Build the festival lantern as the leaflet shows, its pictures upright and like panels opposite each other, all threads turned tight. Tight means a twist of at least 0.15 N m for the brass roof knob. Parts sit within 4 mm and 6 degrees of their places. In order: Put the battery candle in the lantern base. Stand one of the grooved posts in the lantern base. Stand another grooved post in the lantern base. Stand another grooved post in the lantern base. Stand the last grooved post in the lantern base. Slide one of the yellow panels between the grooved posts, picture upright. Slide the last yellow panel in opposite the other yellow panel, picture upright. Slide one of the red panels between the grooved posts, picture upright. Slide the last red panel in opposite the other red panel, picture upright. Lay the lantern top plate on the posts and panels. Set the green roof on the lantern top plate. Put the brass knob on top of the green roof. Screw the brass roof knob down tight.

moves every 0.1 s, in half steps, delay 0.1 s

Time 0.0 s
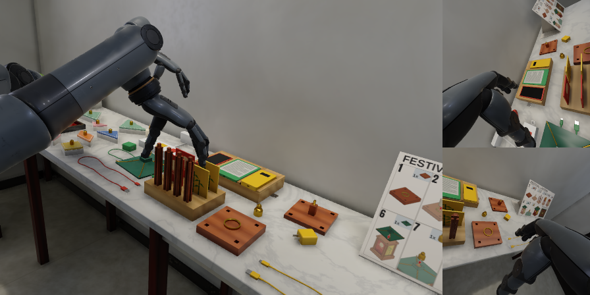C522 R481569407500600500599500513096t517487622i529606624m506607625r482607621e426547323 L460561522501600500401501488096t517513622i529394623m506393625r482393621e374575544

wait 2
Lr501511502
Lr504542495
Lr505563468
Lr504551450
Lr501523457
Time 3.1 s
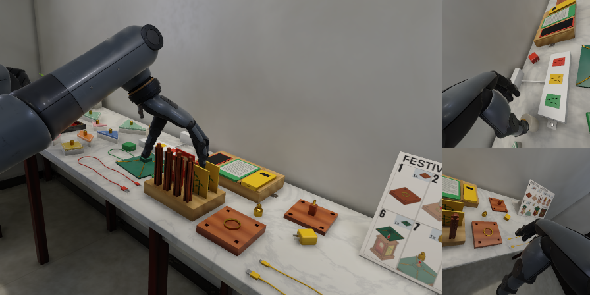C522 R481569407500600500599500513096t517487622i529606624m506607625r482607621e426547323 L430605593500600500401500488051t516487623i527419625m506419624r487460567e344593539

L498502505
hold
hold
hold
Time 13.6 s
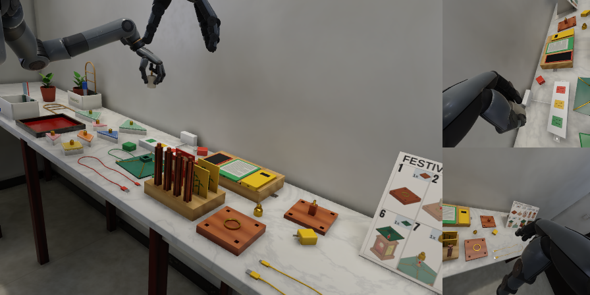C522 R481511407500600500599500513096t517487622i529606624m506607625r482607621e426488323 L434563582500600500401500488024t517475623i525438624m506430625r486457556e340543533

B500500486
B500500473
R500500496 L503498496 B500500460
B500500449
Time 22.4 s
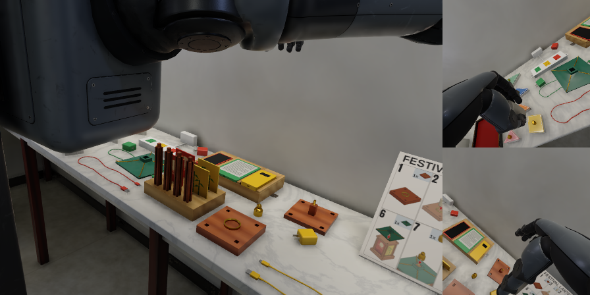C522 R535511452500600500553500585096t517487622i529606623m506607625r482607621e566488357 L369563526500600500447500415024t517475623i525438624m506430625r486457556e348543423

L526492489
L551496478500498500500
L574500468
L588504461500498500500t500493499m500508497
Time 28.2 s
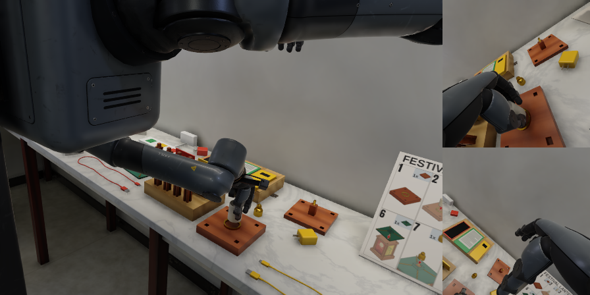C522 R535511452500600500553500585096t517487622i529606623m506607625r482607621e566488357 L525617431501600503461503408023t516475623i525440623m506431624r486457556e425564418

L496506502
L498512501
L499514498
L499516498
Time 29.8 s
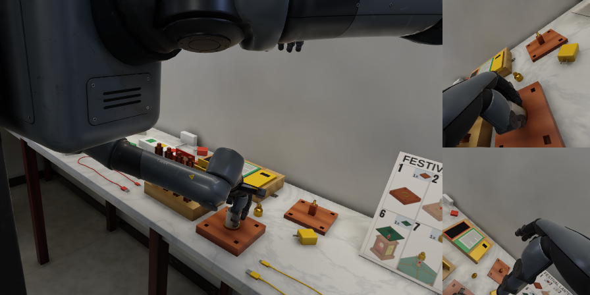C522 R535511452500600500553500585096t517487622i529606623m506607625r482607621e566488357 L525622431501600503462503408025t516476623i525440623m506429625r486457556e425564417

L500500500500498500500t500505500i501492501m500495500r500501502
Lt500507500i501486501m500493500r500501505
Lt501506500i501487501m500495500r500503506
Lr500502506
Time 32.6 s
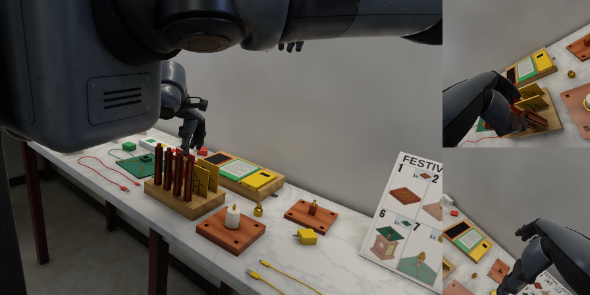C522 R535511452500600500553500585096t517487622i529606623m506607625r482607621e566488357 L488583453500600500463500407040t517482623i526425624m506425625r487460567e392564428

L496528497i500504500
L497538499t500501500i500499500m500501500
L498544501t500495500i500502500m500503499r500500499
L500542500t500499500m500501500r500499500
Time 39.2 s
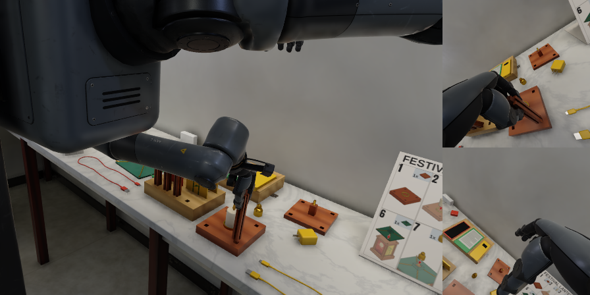C522 R535510452500600500553500585096t517487622i529606623m506607625r482607621e566488357 L522600415501600504463504407003t516464622i525437625m506452624r486457556e427562420

L498492501
L501488502t503488496i499513495m500501499
L500490500
hold
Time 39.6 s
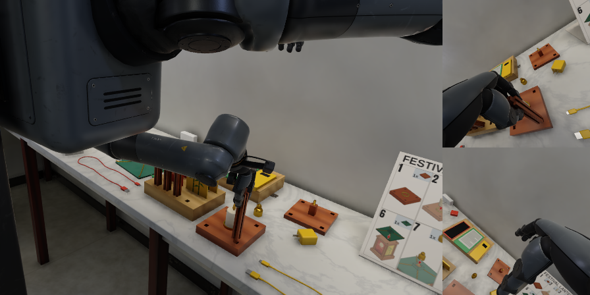C522 R535511452500600500553500585096t517487622i529606624m506607625r482607621e566488357 L522598415500600503463503407003t517464622i525437625m506452624r486457556e428562420

Li499511496
hold
hold
L500500500501502497500i499513496
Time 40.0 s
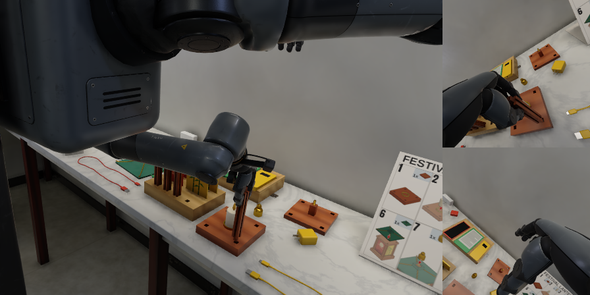C522 R535510452500600500553500585096t517487622i529606623m506607625r482607621e566488357 L522598415500600503463503407003t517464622i525437625m506452624r486457556e428562420

L500500500501504497500
L498502501
L500506500
L500512500499500498500
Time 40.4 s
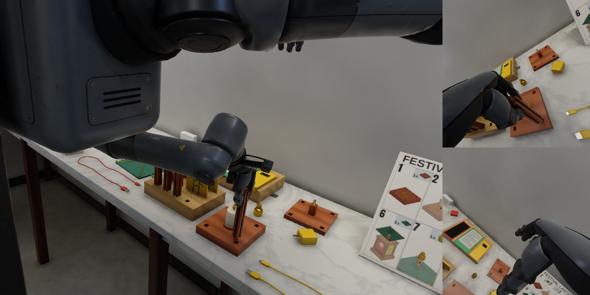C522 R535510452500600500553500585096t517487622i529606623m506607625r482607621e566488357 L522599415502600504462504408003t517464622i525437625m506452624r486457556e427562420

L500516500m500500501
L500520500
L500520500
L500512500
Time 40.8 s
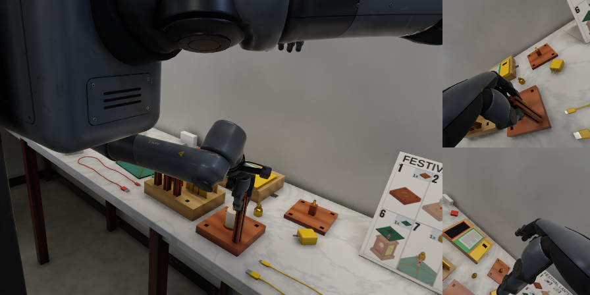C522 R535511452500600500553500585096t517487622i529606623m506607625r482607621e566488357 L522602415502600503462504408003t517464622i525437625m506452624r486457556e426563420

hold
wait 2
Lt502491497i499510497m500500499
Lt501497499i500503499m500500499
Lt500501500i500499500m500499500
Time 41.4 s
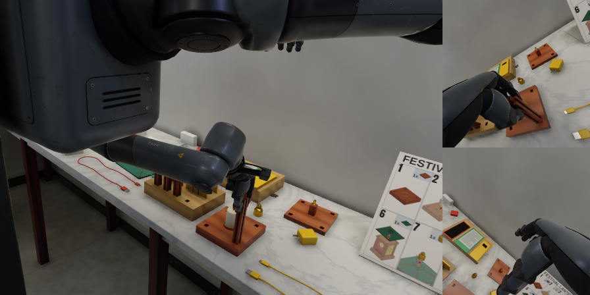C522 R535511452500600500553500585096t517487622i529606623m506607625r482607621e566488357 L522602415503600503462504408004t517465622i525437625m506452624r486457556e426563420

L498504501500498500500t500501500i500499500m500498501
Lt500502500i500498500m500497501
L500500500501498502500t500502500i500498500m500497501
L500488500t500506500i501495500m500492500r500501502
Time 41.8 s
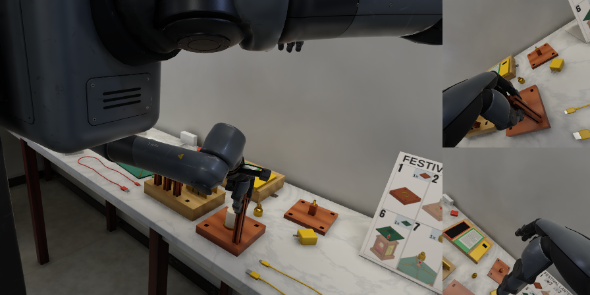C522 R535511452500600500553500585096t517487622i529606623m506607625r482607621e566488357 L522603415502600504462504407008t517467623i525435625m506450624r486457556e426563419

L500472500t500511501i501491500m500483500r500501505
L500456500t500508501i501494500m500483500r500501505e507494510
L498446501i500499500m500488500r500501505e508492511
L489454510i500503500r500501505
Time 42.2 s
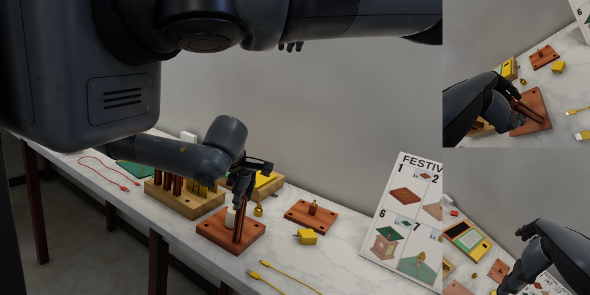C522 R535510452500600500553500585096t517487622i529606623m506607625r482607621e566488357 L522596415502600504463504407030t517476623i526427625m506433624r487458561e428562421

L477470521r500501504
L458480540498500501500r500501503
L440484558
L431484572498500501500e429502542
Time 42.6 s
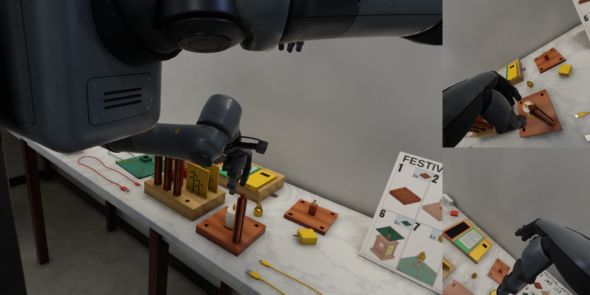C522 R536511452500600500553500585096t517487622i529606623m506607625r482607621e566488357 L515589422502600503463504407030t516477624i526430625m506430624r487460566e419563426

L429484576e425496542
L428484578498500501500e424492535
L430484577497500504500e424490531
L431484579e423486529
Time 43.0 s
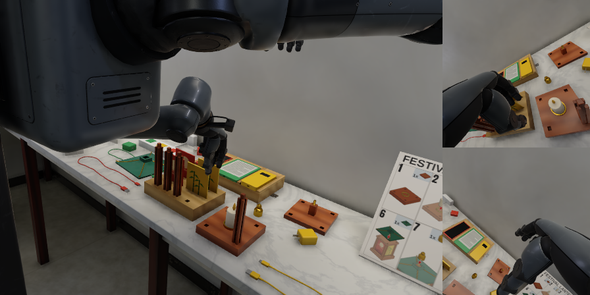C522 R535511452500600500553500585096t517487622i529606623m506607625r482607621e566488357 L499586438502600502462502407030t516477624i526430625m506430624r487460566e402561434

L430486577498500501500e420482524
L431490572498500501500e423480517
L438494562e431480511
L455498544e451484505
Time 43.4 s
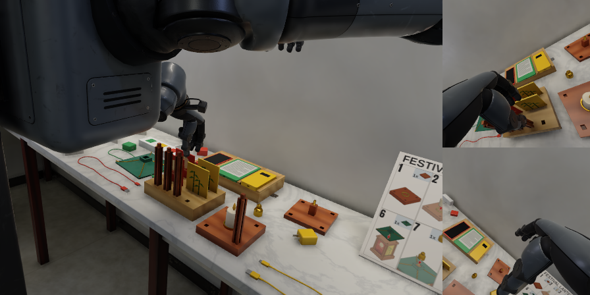C522 R535511452500600500553500585096t517487622i529606623m506607625r482607621e566488357 L484583454501600500462501407030t516477624i526430625m506430624r487460566e385557438

L473500526e470488502
L489500513
hold
L500500500498500501500
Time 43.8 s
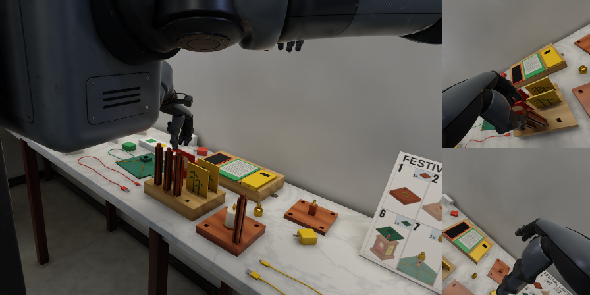C522 R535510452500600500553500585096t517487622i529606623m506607625r482607621e566488357 L479583460501600501462501407030t516477624i526430625m506430624r487460566e381556438

hold
hold
L499508498
L499516498500502500500
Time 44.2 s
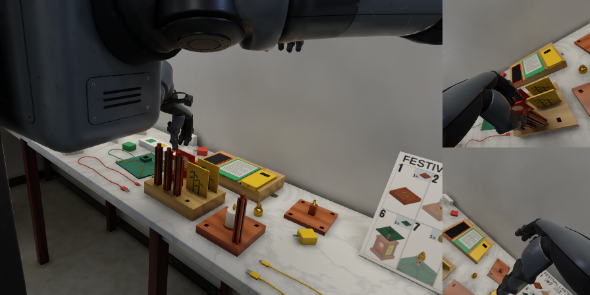C522 R535511452500600500553500585096t517487622i529606623m506607625r482607621e566488357 L479583460500600500462500407030t516477624i526430625m506430624r487460566e381556438

L500528500
L500538500
L500542500
L499540498
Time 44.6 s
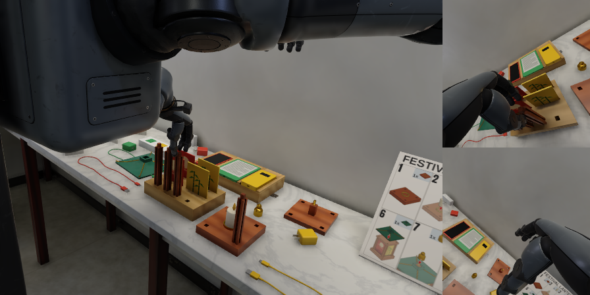C522 R535511452500600500553500585096t517487622i529606623m506607625r482607621e566488357 L479590459500600500461500408030t516477624i526430625m506430624r487460566e379556436

L499532498
L500520500
L500508500
hold
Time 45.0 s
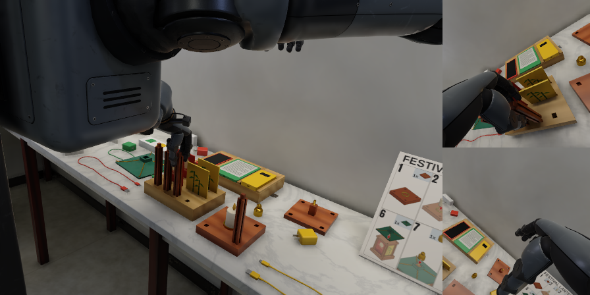C522 R535510452500600500553500585096t517487622i529606623m506607625r482607621e566488357 L479596459500600500461500408030t516477624i526430625m506430624r487460566e379557435

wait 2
Lt500495500i499506500m500505500
L500500500
Lt500495500i499506500m500505500
Lt500496500i499506500m500505500
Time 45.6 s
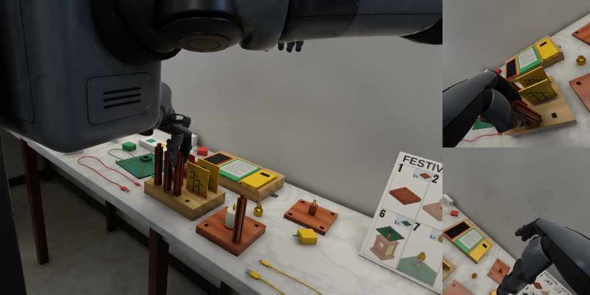C522 R535511452500600500553500585096t517487622i529606623m506607625r482607621e566488357 L479596459500600500461500408021t517473624i525435625m506434624r487460566e379557435

Lt500496500i499506500m500505500
Lt500496500i499507500m500505500
Lt501500500i500502499m500505500
Lt501500500m500505500
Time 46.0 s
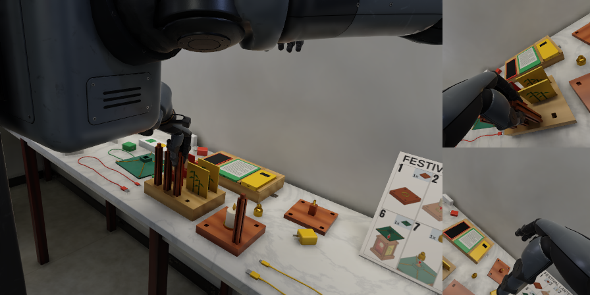C522 R535511452500600500553500585096t517487622i529606623m506607625r482607621e566488357 L479596459500600500461500408014t516470624i525440626m506440625r487460566e379557435

Lm500505500
Lm500505500
Lt500497499m500501500
Lt500491498i500503499m500501499
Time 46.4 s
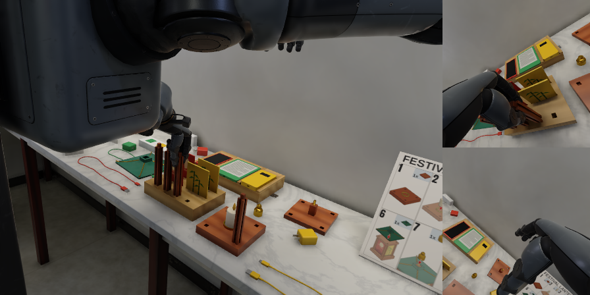C522 R535511452500600500553500585096t517487622i529606623m506607625r482607621e566488357 L479596459500600500461500408012t517471624i525440625m506446625r487460566e379557435

Lt501487496i500506498m500503497r500500497
Lt502485496i499508498m500505497
L500492500i499509497r500500497
L500480500i499510497r500500497
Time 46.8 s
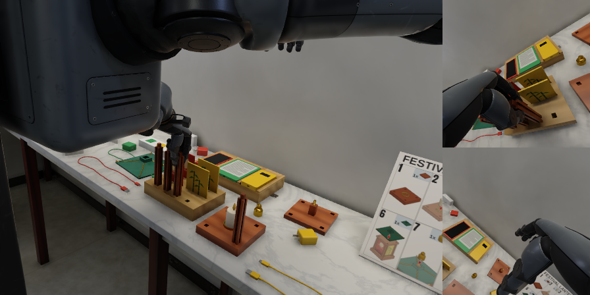C522 R535511452500600500553500585096t517487622i529606623m506607625r482607621e566488357 L479596459500600500461500408007t516467623i525439625m506448623r487460564e379557435

L504468498i499511496r500500497
L511456494r500500497e517496516
L528452490m500501500r500500497
L552454479503500501500
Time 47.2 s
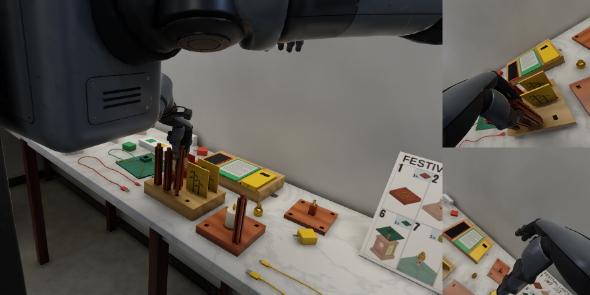C522 R535511452500600500553500585096t517487622i529606623m506607625r482607621e566488357 L480588459500600500461500408006t516467623i525439625m506449623r487460560e383557437

L576460472503498501500
L592468468r500499498
L600478466500498500500t502487496i499511496e610498503
L602486467t502486496i499512496r500499499e608490500
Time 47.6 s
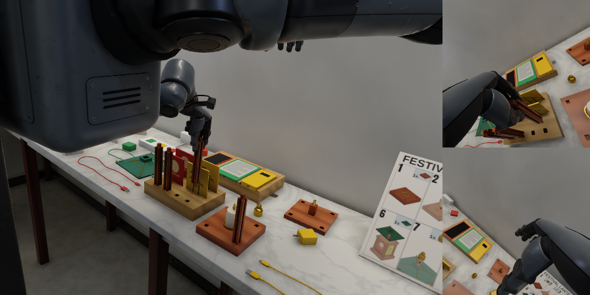C522 R535511452500600500553500585096t517487622i529606623m506607625r482607621e566488357 L498580453500600501463501407006t516467623i525439625m506448623r487459557e405558439

L601496468502498499500t503486496r500498499e603488489
L600508466e596486481
L595524462502498499500e586484475
L590538455
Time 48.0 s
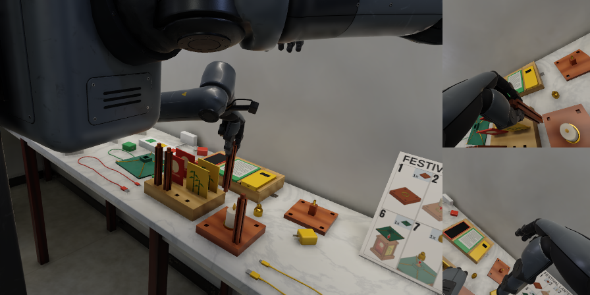C522 R535511452500600500553500585096t517487622i529606623m506607625r482607621e566488357 L520580446499600501464501407006t516466623i525439625m506448623r486457556e427555435

L578548455
L562554459501498497500e552484475
L542552469e539476498
L521542484e522478511
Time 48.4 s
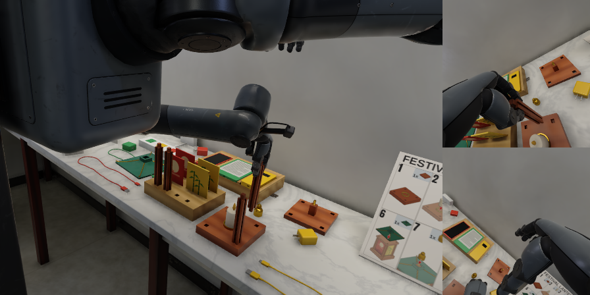C522 R535511452500600500553500585096t517487622i529606623m506607625r482607621e566488357 L536591436499600502466502406006t516466623i525439625m506448623r486457556e440551430

L507526496e508486511
Le501496506
hold
hold
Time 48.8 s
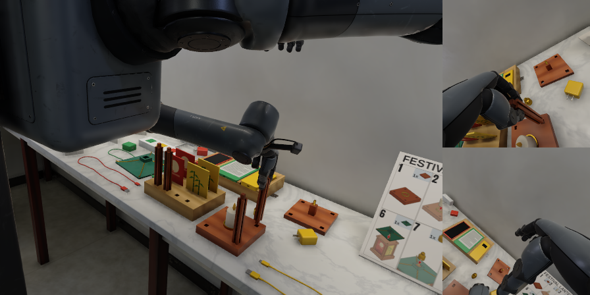C522 R535511452500600500553500585096t517487622i529606623m506607625r482607621e566488357 L538596435500600502466502406006t516466623i525439625m506448623r486457556e441549431

hold
L495502498501496497500
L492502497502494495500
L495502498
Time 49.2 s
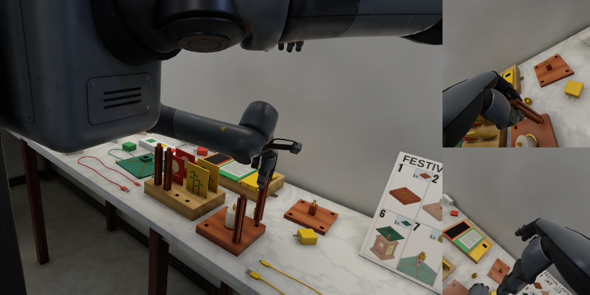C522 R535511452500600500553500585096t517487622i529606623m506607625r482607621e566488357 L537596435501600503467503406006t516466623i525439625m506448623r486457556e440550431

L497504499
L500510500
L500516500
L502520499
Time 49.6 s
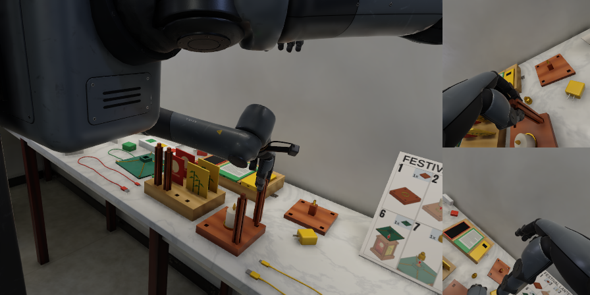C522 R535510452500600500553500585096t517487622i529606623m506607625r482607621e566488357 L537598435502600503468504405006t516466623i525439625m506448623r486457556e439550431

L500520500i499513495m500500501
L499512498
L499504498
Lt503488497i499512496
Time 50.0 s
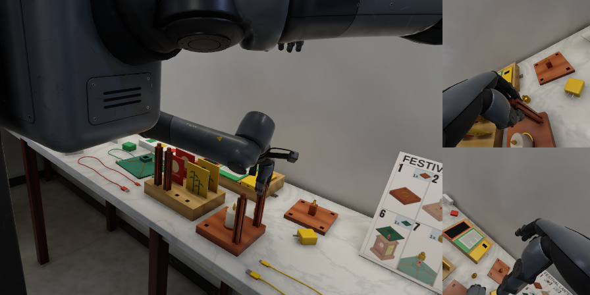C522 R535510452500600500553500585096t517487622i529606623m506607625r482607621e566488357 L537601435503600503468504405006t516466623i525439625m506448624r486457556e439551430

Lt504487496i499513496m500501499
Lt503490497i499510497
Lt501497499i500503499m500500499e502494508
L498504501500498500500t500501500i500500499m500499501
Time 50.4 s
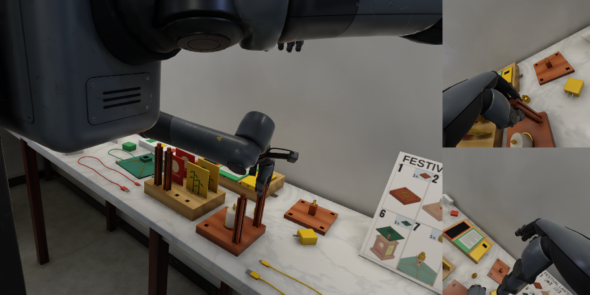C522 R535511452500600500553500585096t517487622i529606623m506607625r482607621e566488357 L537601434503600503468504405007t517467623i525439625m506448624r486457556e440550431

Lt500501500i500499500m500498501e504490512
L500502500500498500500t500502500i500498500m500497501
Lt500502500i500498500m500497500
L500496500t500506500i501495500m500493500r500501502
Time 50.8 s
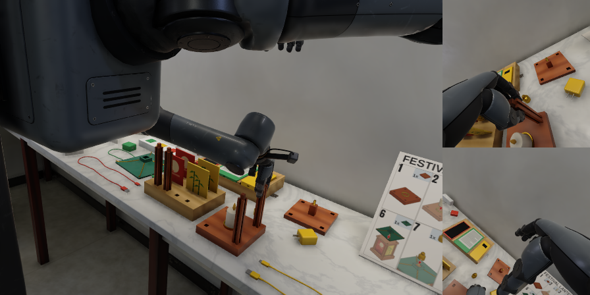C522 R535511452500600500553500585096t517487622i529606623m506607625r482607621e566488357 L537601435503600503469504405011t516469623i525437625m506446624r486457556e440549432

L500486500t500509500i501491500m500485500r500501505
L500472500t500506500i501494500r500501505
L498456501i500498500r500501505e505488513
L496448502r500501505e504486516
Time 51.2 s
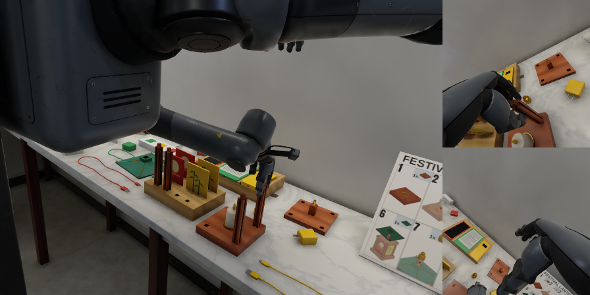C522 R535510452500600500553500585096t517487622i529606623m506607625r482607621e566488357 L537597434503600503469504405029t516476623i526429625m506432624r487458561e440548434

L488456506r500501504e495494516
L475472513r500501503e479502520
L449482527498500501500e453510531
L425486537498502501500e430514539
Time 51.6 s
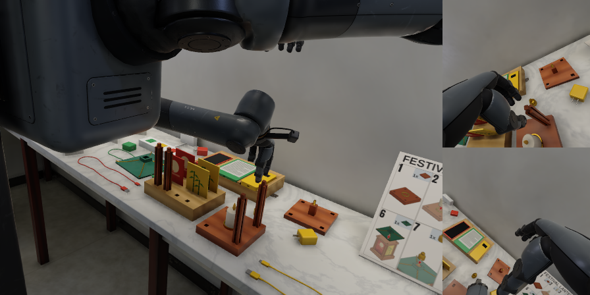C522 R535511452500600500553500585096t517487622i529606623m506607625r482607621e566488357 L533588437503600503469504405030t516477623i526430625m506430624r487460566e435548439

L410490543499504503500e414514543
L404492546499504503500e408510539
L402494546e400504534
L405494547498502501500e398496529
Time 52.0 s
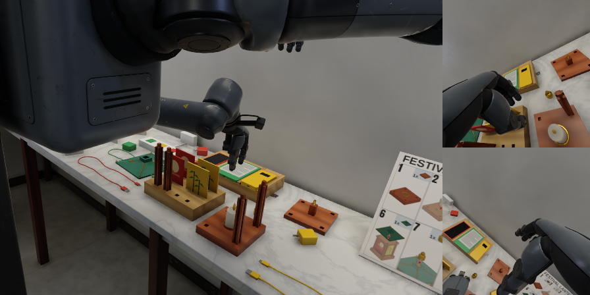C522 R535511452500600500553500585096t517487622i529606623m506607625r482607621e566488357 L513586446502600502467503406030t516477623i526430625m506430624r487460566e414550447

L405494547497504504500e398490524
L404494546e397490515
L404494546498502501500e393490502
L405492547498502501500
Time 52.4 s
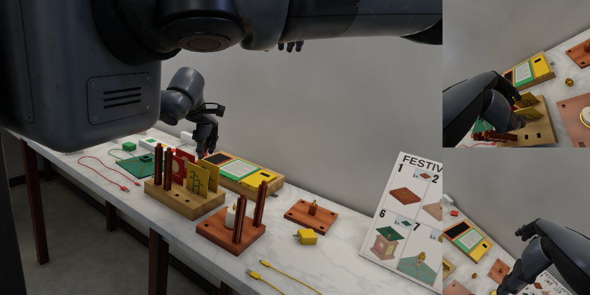C522 R535511452500600500553500585096t517487622i529606624m506607625r482607621e566488357 L492584456501600501465501406030t516477623i526430625m506430624r487460566e391548450

L410494545499504503500
L420496537
L442496528
L466496518498500501500
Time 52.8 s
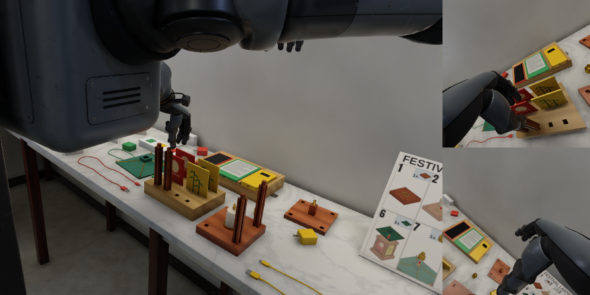C522 R535510452500600500553500585096t517487622i529606623m506607625r482607621e566488357 L473583465500600501463501407030t516477623i526430625m506430624r487460566e372542449

L486498507
L496500502
hold
hold
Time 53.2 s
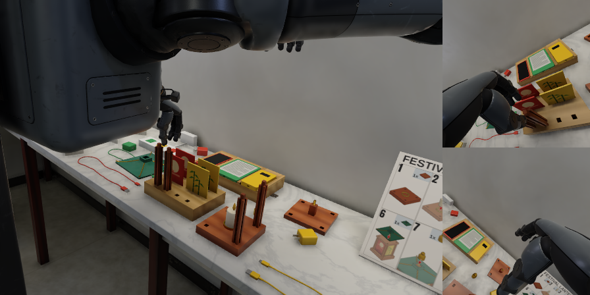C522 R535511452500600500553500585096t517487622i529606623m506607625r482607621e566488357 L470583466500600500462500407030t516477623i526430625m506430624r487460566e370540449

L500506500500504500500
L500516500500506500500
L497528499e495498498
L499536498500502500500
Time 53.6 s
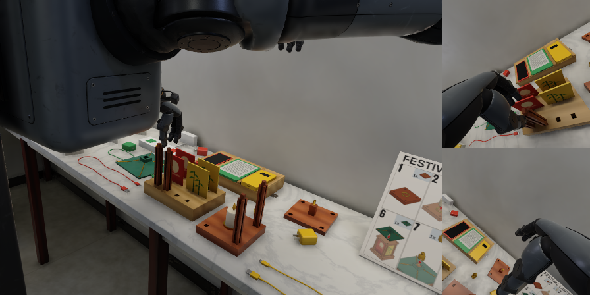C522 R535510452500600500553500585096t517487622i529606623m506607625r482607621e566488357 L470585466500600500460500408030t516477623i526430625m506430624r487460566e369540448

L500542500
L500540500
L500530500
L499520498
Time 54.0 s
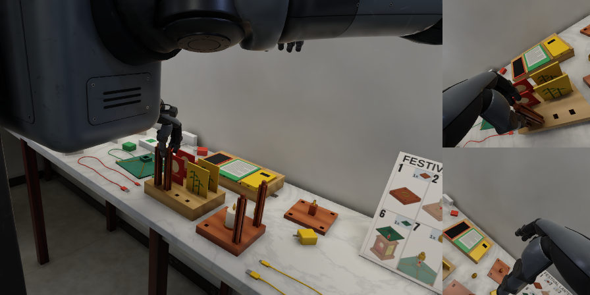C522 R535511452500600500553500585096t517487622i529606623m506607625r482607621e566488357 L470594466500600500459500409030t516477623i526430625m506430624r487460566e369542446

L500510500
hold
hold
hold
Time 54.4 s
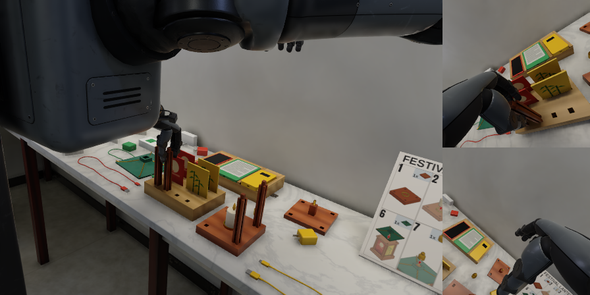C522 R535511452500600500553500585096t517487622i529606623m506607625r482607621e566488357 L470596466500600500459500409030t516477623i526430625m506430624r487460566e369543446

Lt501495500i499506500m500505500
hold
Li499506500m500505500
Lt500497500i499506500m500505500
Lt500497500i499506500m500505500
